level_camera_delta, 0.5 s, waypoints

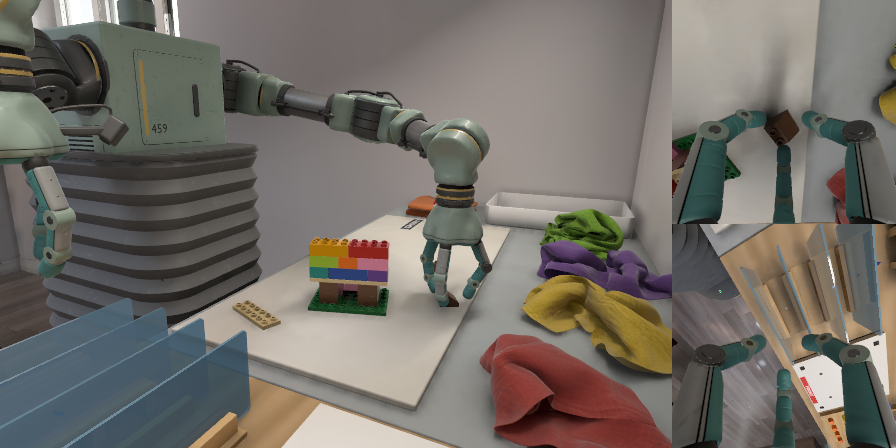R -292 127 385, 0 100 0, 13 0 -99, 47, tips 0 -32 147, 28 16 147, -27 16 146. L 191 285 680, 0 100 0, 100 0 1, 47, tips 0 32 147, 27 -16 147, -27 -16 147. Base. Camera 317, 0 24 97, 100 0 0

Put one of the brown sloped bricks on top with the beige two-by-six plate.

R500500500500500500501t500500500i500500500m500500500 L500501500500500500484t500492500i495503500m509505500 B500500500
